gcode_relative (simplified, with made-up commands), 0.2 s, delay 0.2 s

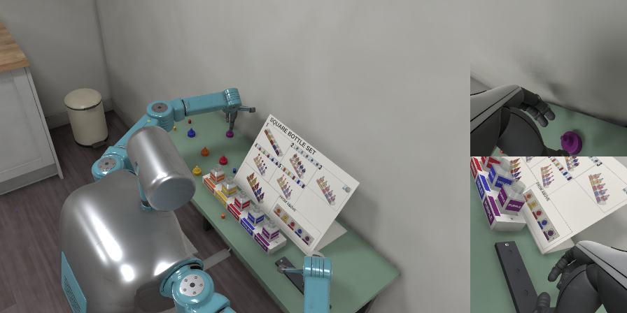R 460 -299 55, -1 0 -100, 87 50 0, 11, tips 18 28 106, 17 65 108, 7 43 74. L 698 431 65, 0 -1 -100, -50 -86 1, 47, tips 15 -16 124, 23 -78 125, 6 -78 125. Base. Camera -148 -657 1092, 47 58 -66, 81 -59 6

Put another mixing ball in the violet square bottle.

T1 G91 G1 X0.1 Y-5.5 Z-2.0 A0.0 B0.0 C0.0 S11.7
T2 G91 G1 X0.0 Y0.0 Z0.0 A0.0 B0.0 C0.0 S47.2
